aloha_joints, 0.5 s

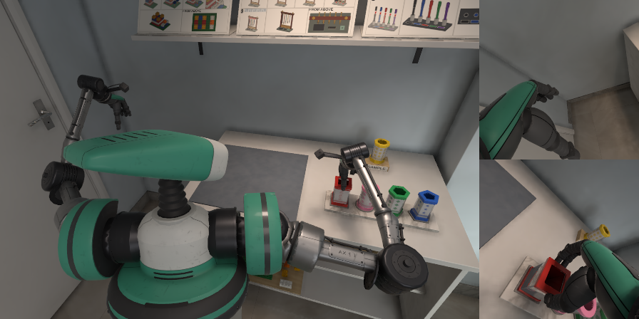R joints 130 115 -95 120 71 -76 23, 422 -529 119, -3 -7 -100, 95 -32 0, 54, tips 15 11 124, 24 80 125, 7 80 125, -10 42 56, -22 42 51. L joints 105 43 -42 73 58 -98 15, 669 328 286, 0 0 -100, -100 0 0, 96, tips 15 12 123, 21 -106 124, 4 -106 125, -13 -107 122, -28 -104 102. Torso joints 114. Base. Camera -325 -173 784, 81 2 -59, -1 -100 -5
[1.840, 0.753, -0.732, 1.272, 1.012, -1.706, 0.270, 1.00, 0.015, 0.012, 0.123, 0.021, -0.106, 0.124, 0.004, -0.106, 0.125, -0.013, -0.107, 0.122, -0.028, -0.104, 0.102, 2.276, 2.001, -1.660, 2.101, 1.241, -1.322, 0.396, 0.56, 0.015, 0.011, 0.124, 0.024, 0.080, 0.125, 0.007, 0.080, 0.125, -0.010, 0.042, 0.056, -0.022, 0.042, 0.051, 0.114, 0.000, 0.000, 0.000]

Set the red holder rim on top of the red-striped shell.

[1.839, 0.753, -0.732, 1.273, 1.012, -1.706, 0.270, 1.00, 0.015, 0.012, 0.123, 0.021, -0.106, 0.124, 0.004, -0.106, 0.125, -0.013, -0.107, 0.122, -0.028, -0.104, 0.102, 2.274, 2.002, -1.663, 2.101, 1.239, -1.317, 0.397, 0.62, 0.015, 0.007, 0.125, 0.024, 0.083, 0.125, 0.007, 0.083, 0.125, -0.010, 0.042, 0.056, -0.022, 0.042, 0.050, 0.114, 0.000, 0.000, 0.000]
